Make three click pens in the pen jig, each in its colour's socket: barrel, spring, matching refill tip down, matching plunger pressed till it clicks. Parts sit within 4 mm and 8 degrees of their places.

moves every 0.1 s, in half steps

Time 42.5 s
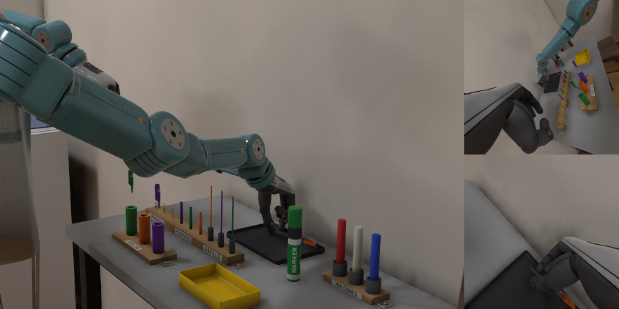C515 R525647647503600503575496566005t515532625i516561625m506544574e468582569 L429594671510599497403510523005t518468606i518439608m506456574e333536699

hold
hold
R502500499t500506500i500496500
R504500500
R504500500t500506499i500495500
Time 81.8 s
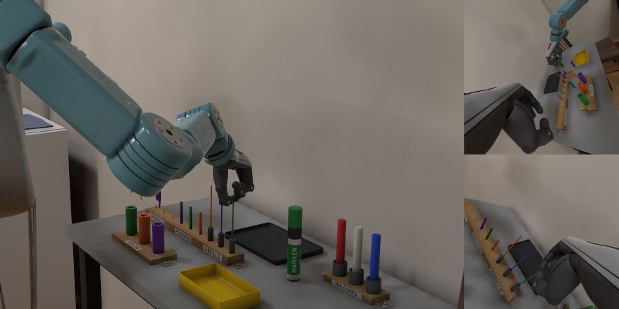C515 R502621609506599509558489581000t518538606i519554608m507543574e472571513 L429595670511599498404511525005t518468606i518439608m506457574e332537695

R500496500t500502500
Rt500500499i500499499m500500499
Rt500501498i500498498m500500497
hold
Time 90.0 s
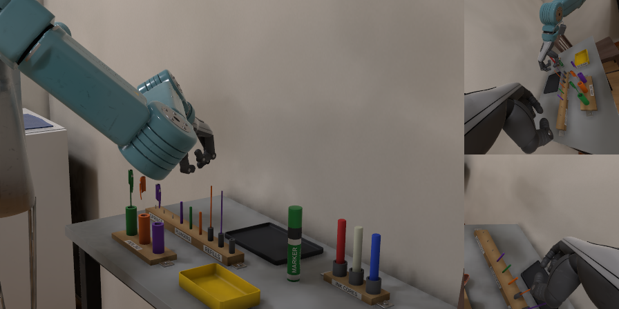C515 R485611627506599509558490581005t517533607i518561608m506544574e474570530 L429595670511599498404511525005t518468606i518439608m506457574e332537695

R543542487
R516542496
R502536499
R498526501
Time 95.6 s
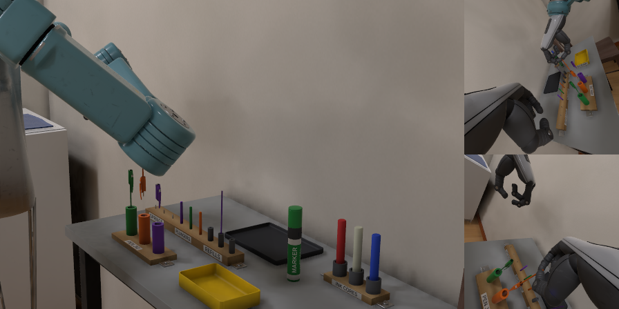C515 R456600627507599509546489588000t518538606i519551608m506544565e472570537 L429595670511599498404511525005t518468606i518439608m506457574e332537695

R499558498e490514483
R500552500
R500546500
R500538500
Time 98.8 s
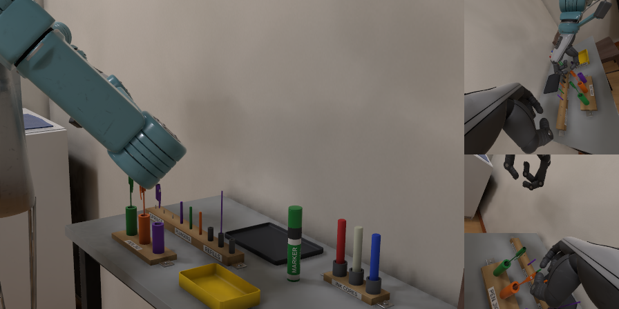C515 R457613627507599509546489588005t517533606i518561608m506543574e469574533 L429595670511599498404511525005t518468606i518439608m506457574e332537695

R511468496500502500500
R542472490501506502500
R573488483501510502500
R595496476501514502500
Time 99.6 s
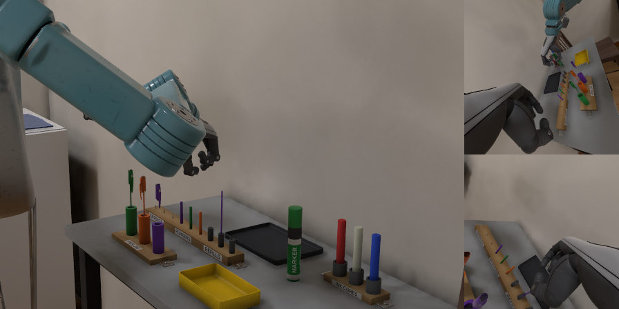C515 R487610620506599509558489581005t517533606i518561608m506543574e477567523 L429595670511599498404511525005t518468606i518439608m506457574e332538695

R579534480
R549542486 L500500500
R522542494
R503538498
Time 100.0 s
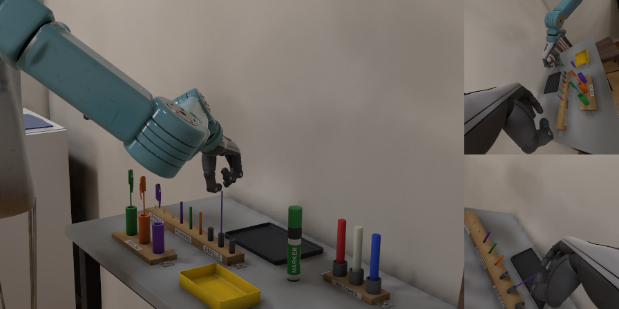C515 R497618617506599509559489580005t517533606i518561608m506543574e477566520 L429595670511599498404511525005t518468606i518439608m506457574e332538695

R500530500
R498518501
hold
hold
R500500500
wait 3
R502502499
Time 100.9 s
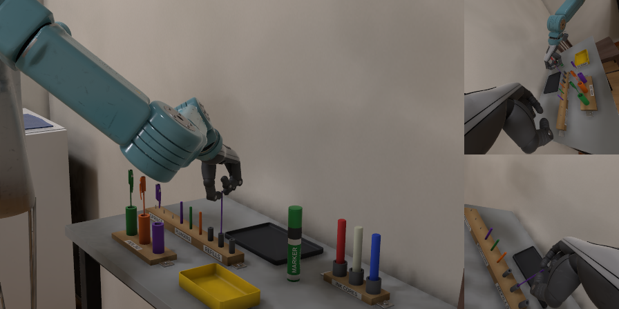C515 R496621617506599509559489580005t517533606i518561608m506543574e476568521 L429595670511599498404511525005t518468606i518439608m506457574e332538695

hold
hold
R502500499t500502500i500496499
Rt500505500i500494499
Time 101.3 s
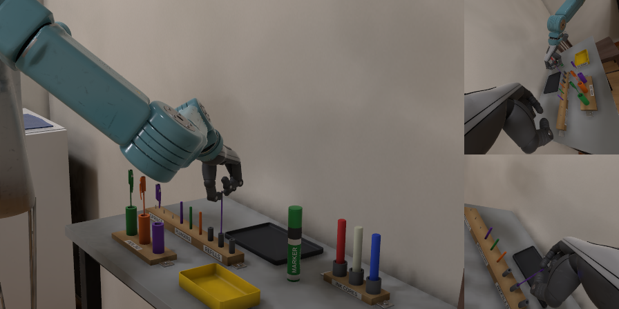C515 R497622617506599509559489580002t517534606i518559608m506543574e476568521 L429595670511599498404511525005t518468606i518439608m506457574e332538695

R500498500
R500496500i500495500
Ri500495500
R500498500t500501500
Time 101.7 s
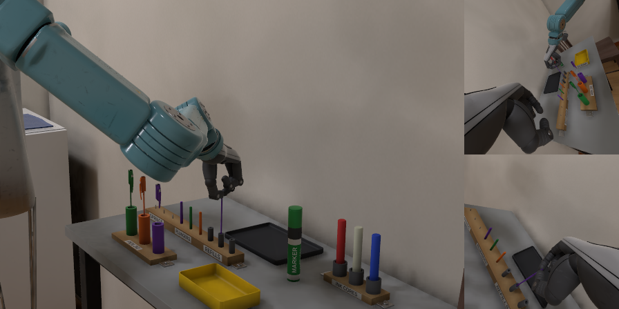C515 R497621617506599509559489580000t517537606i519553608m506543574e476568520 L429595670511599498404511525005t518468606i518439608m506457574e332538695

R500498500t500498500i500499500
Rt500500499i500499499m500500499
Rt501502498i501498498m500500497
Ri501497498
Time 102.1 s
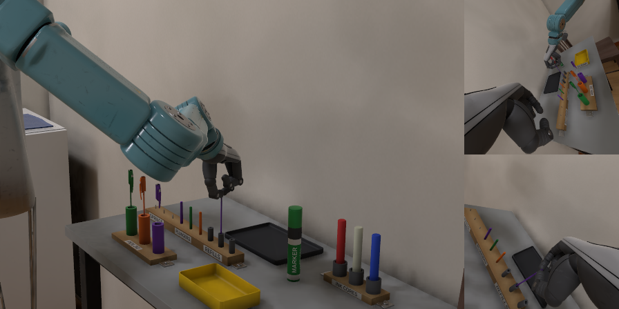C515 R497621617506599509559489580000t518537606i519552607m507544572e476568520 L429595670511599498404511525005t518468606i518439608m506457574e332538695

Rt501503499i501496499m500500497
Rt500503499i500497499m500500497
R500490500m500500497
R500472500i500497498m500500497
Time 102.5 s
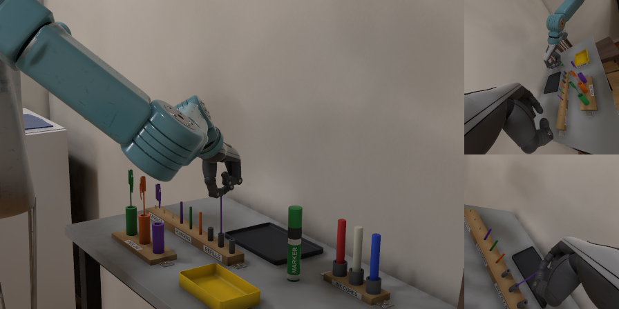C515 R497619617506599509559489580000t518537606i519551607m507544568e476568520 L429595670511599498404511525005t518468606i518439608m506457574e332538695

R498454501m500500497
R494442501t500502499i500498499
R481432499t500502500
R463422496i500499500m500500501e517474497
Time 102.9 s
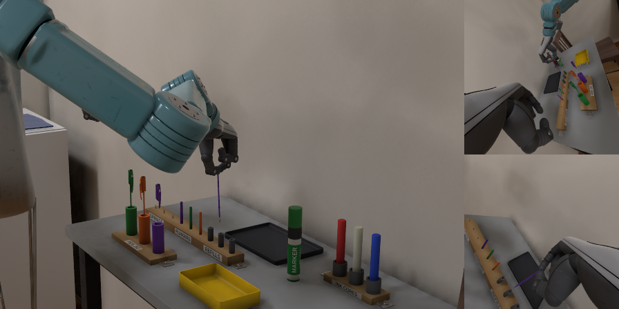C515 R494607617507599509559489580000t517537606i519551607m507544566e479564520 L429595670511599498404511525005t518468606i518439608m506457574e332538695

R446416494499498503500
R440414493
R437422495
R433436495t501503499i501497499
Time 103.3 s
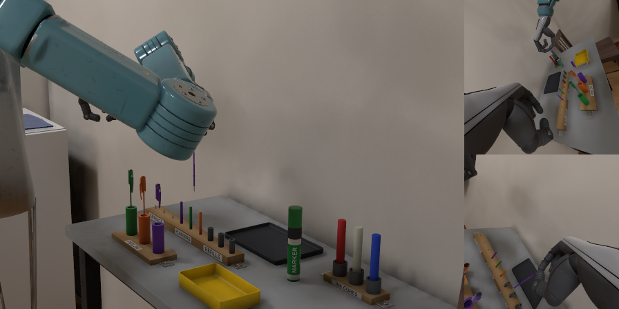C515 R482590616506599509558489581000t517538606i519551608m507544567e481560521 L429595670511599498404511525005t518468606i518439608m506457574e332537695

R430454494i501497498
R432474493i501496498
R439490494i500497498m500501499
R449498495i500498499
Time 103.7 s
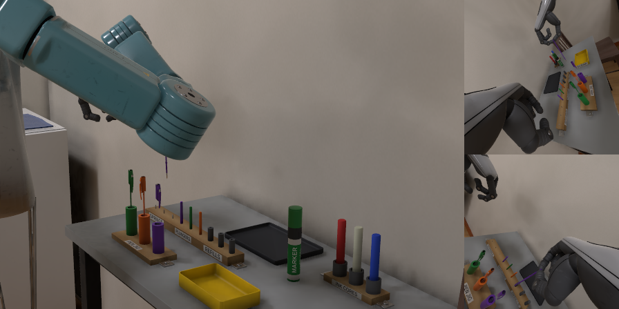C515 R470585614506599509558489581000t518538606i520551608m507544567e481561525 L429595670511599498404511525005t518468606i518439608m506457574e332537695

R464502497m500500501
R483502498
hold
hold
hold
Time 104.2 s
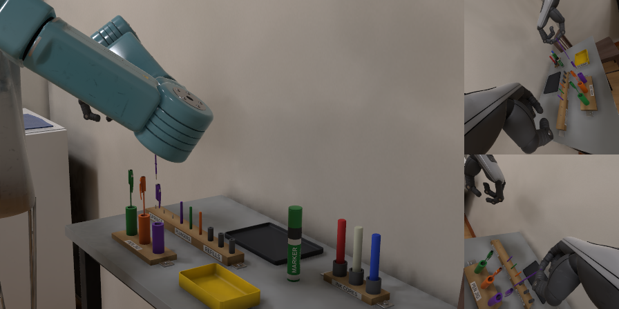C515 R465585614505599509558490581000t518538606i519551608m507544568e480562527 L429595670511599498404511525005t518468606i518439608m506457574e332537695

hold
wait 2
R503504498498500501500
R507508496498500504500
R507516496
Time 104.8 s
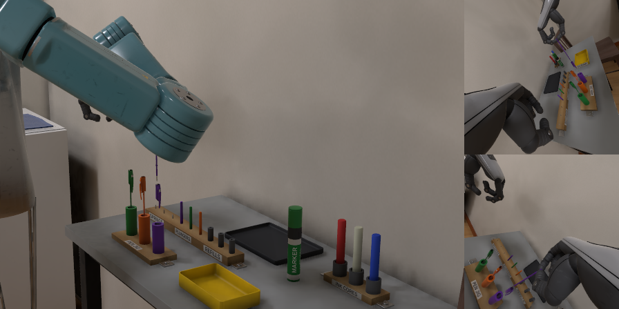C515 R466586613504600508558492581000t518538606i519551608m507544568e480562526 L429595670511599498404511525005t518468606i518439608m506457574e332537695

R503524498e499502489
R500534500
R498542501
R498550501
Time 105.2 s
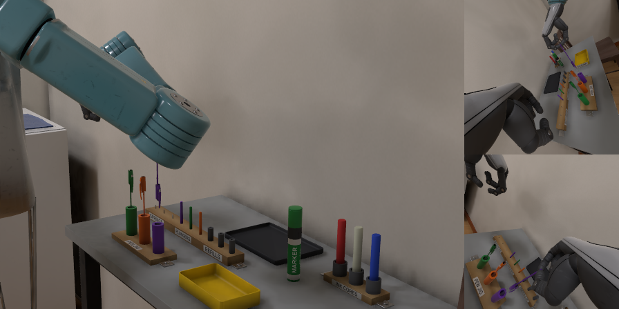C515 R466594613504600507558492581000t518538606i519551608m507544568e479564524 L429595670511599498404511525005t518468606i518439608m506457574e332537695

R500556500
R499560498
R500558500
R500552500
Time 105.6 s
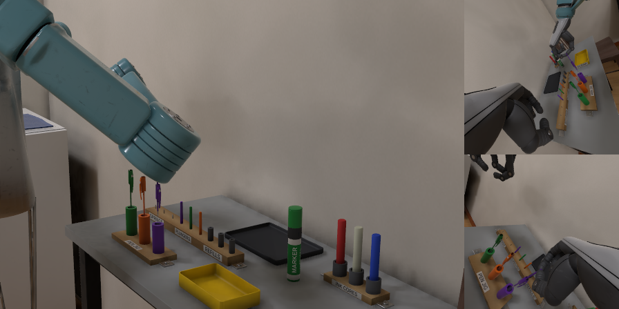C515 R466606613504600507558492581000t518538606i519551608m507544568e475569521 L429595670511599498404511525005t518468606i518439608m506457574e332537695

R498546501
R498536501
R498528501t500502499e496504498
R500516500
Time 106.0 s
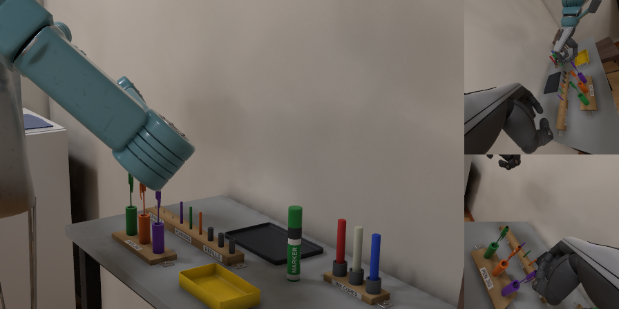C515 R465613613504600507558492581000t518539606i520550608m507544568e473571520 L429595670511599498404511525005t518468606i518439608m506457574e332537695

Ri500498499
Rt500503499m500500499
Ri500497498
Rt500502499i500498499m500500498
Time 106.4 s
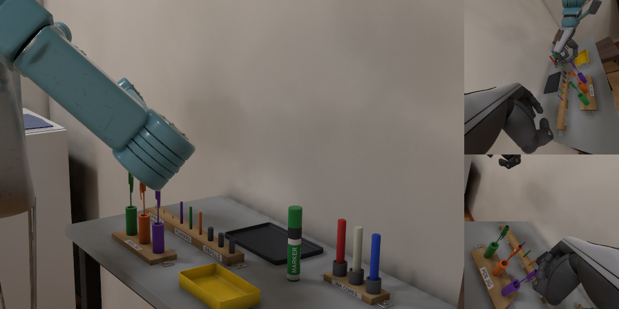C515 R466613613504600508558492581000t517539606i519550608m507544567e473571520 L429595670511599498404511525005t518468606i518439608m506457574e332537695

Rm500500499
R500490500m500500501 L509502495500496500500
R500474500 L524508489500492500500e527510503
R507458492500496500500t500500499i500500499m500500502 L545514479500486500500
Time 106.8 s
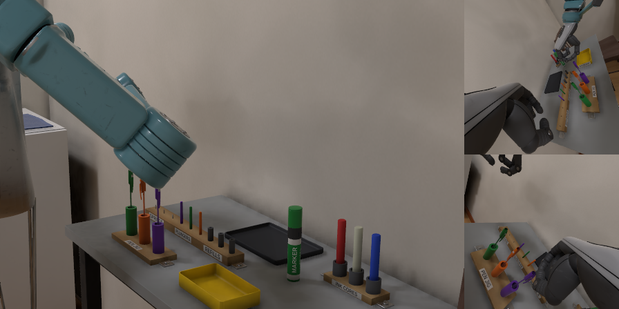C515 R465610613504600508558492581000t517539606i519551608m507544567e474570520 L432596669511599498403511521005t518468606i518439608m506457574e334538696

R518446476502488499500t500497500i499505500m500500502 L568520470500480500500
R531448457502480499500t500494501i499509500m499501504 L585524463500476500500
R542462441500472500500i499510500m499501504 L592526459500474500500
R550474430500466500500t500496500m500500502 L592528459500474500500
